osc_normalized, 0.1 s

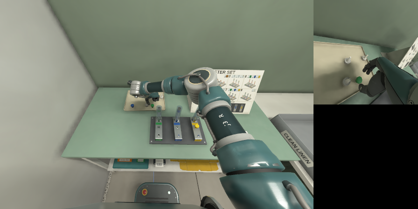R 628 46 917, 0 -1 -100, 71 -70 1, 37, tips 15 21 124, 24 73 126, 6 73 125, -10 40 66, -21 39 59. Base. Camera 132 0 1480, 64 1 -77, 2 -100 0

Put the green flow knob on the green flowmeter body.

[0.005, -0.003, -0.046, 0.000, 0.000, 0.000, 0.21, 0.000, 0.000, 0.000, 0.000, 0.000, 0.000, 0.000, 0.000, 0.000, 0.000, 0.000, 0.000, 0.000, 0.000, 0.000, 0.000, 0.000, 0.000]
